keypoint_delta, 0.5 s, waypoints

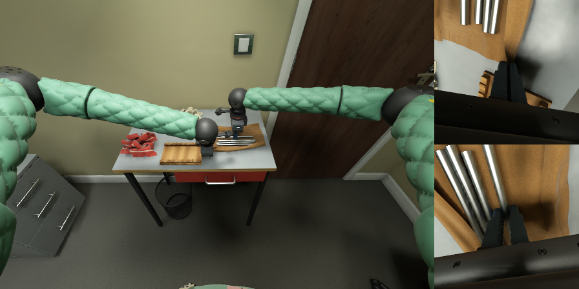R 88 603 630, 0 100 0, -3 0 100, 11. L -39 593 537, 0 90 43, 0 43 -90, 2. Base. Head 0 46. Camera 1418, 0 72 69, 100 0 0

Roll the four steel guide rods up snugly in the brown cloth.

R500499496500501510501501488 L500500500500498504500502496 B500500500
